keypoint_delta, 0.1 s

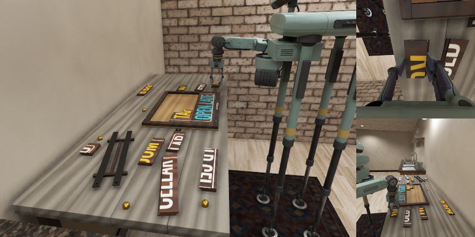R 233 419 1432, 0 100 0, -97 0 24, 48. Base. Camera 479, -2 42 91, 100 4 0

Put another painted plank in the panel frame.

R479484465491499502509499498 B500500500
